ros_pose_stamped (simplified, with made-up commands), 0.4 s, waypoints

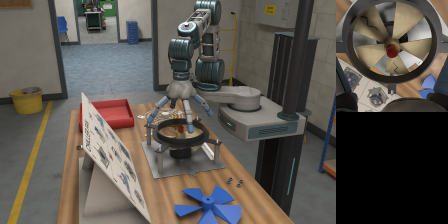R 429 196 150, 0 0 -100, 0 100 0, 160, tips 0 -116 143, 117 0 142, 0 117 143, -117 0 142. Base. Camera 723 1159 597, -23 -90 -38, -97 25 -1
pose: {position: {x: 0.4291, y: 0.1959, z: 0.1502}, orientation: {x: 0.000, y: 1.000, z: 0.000, w: 0.000}}
gripper: {position: 0.1604}
thumb: {thumb_x: 0.0000, thumb_y: -0.1162, thumb_z: 0.1429}
index: {index_x: 0.1168, index_y: 0.0000, index_z: 0.1425}
middle: {middle_x: 0.0000, middle_y: 0.1167, middle_z: 0.1425}
ring: {ring_x: -0.1168, ring_y: 0.0000, ring_z: 0.1425}
base: {forward: 0.0000, left: 0.0000, turn_left: 0.000}

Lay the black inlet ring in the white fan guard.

pose: {position: {x: 0.4287, y: 0.1959, z: 0.1128}, orientation: {x: 0.000, y: 1.000, z: 0.000, w: 0.000}}
thumb: {thumb_x: 0.0000, thumb_y: -0.1104, thumb_z: 0.1463}
index: {index_x: 0.1085, index_y: 0.0000, index_z: 0.1476}
middle: {middle_x: 0.0000, middle_y: 0.1082, middle_z: 0.1476}
ring: {ring_x: -0.1083, ring_y: 0.0000, ring_z: 0.1476}
